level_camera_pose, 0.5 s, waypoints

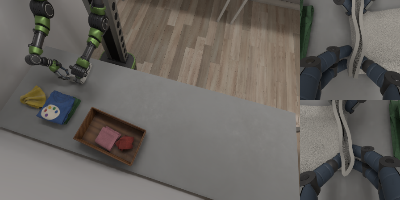R -653 990 549, 45 81 -38, -25 -29 -92, 3, tips 0 -13 148, 12 7 148, -12 7 148. L -564 988 523, -58 81 -10, 26 30 92, 2, tips 0 13 147, 12 -5 147, -12 -8 148. Base. Camera 1835, 1 94 34, 100 -1 0
R337748387545581462475471408003t500500500i500500500m500500500 L359747381442581490526530592002t500500500i500500500m500500500 B500500500

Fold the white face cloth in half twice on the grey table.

R338742393544579456477463410000t500512495i500491496m500491497 L361742387441579483523537590000t500490496i500506497m500507497
